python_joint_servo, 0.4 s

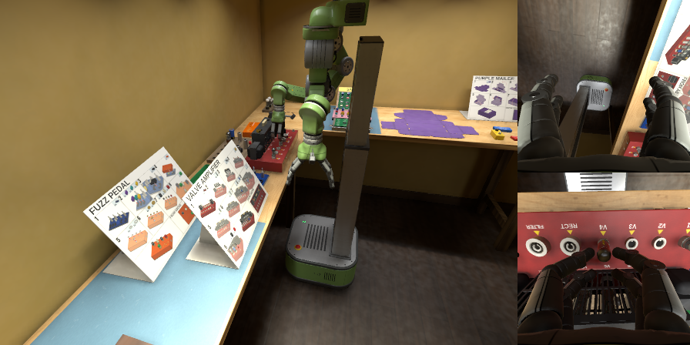R joints -47 -40 68 81 129 134 87, 295 30 115, 4 3 -100, 0 100 3, 24, tips 19 -20 146, 18 20 147, -18 20 146, -18 -20 146. L joints 96 -29 89 54 118 151 -151, 44 574 203, 0 0 -100, 99 12 0, 126, tips 18 74 147, 18 -74 147, -18 -74 147, -18 74 147. Torso joints 839. Base. Camera -44 1382 722, 28 -81 -51, -95 -30 -4
right.servo_j([-0.821, -0.707, 1.180, 1.421, 2.260, 2.345, 1.514])
right.gripper.move(0.024)
right.move_thumb(0.019, -0.020, 0.146)
right.move_index(0.018, 0.020, 0.147)
right.move_middle(-0.018, 0.020, 0.146)
right.move_ring(-0.018, -0.020, 0.146)
left.servo_j([1.669, -0.498, 1.546, 0.941, 2.053, 2.633, -2.643])
left.gripper.move(0.126)
left.move_thumb(0.018, 0.074, 0.147)
left.move_index(0.018, -0.074, 0.147)
left.move_middle(-0.018, -0.074, 0.147)
left.move_ring(-0.018, 0.074, 0.147)
torso.move(0.839)
base.move(0.000, 0.000, 0.000)

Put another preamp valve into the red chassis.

right.servo_j([-0.855, -0.747, 1.358, 1.383, 2.106, 2.510, 1.413])
right.move_ring(-0.018, -0.019, 0.146)
left.servo_j([1.669, -0.497, 1.545, 0.941, 2.053, 2.633, -2.642])
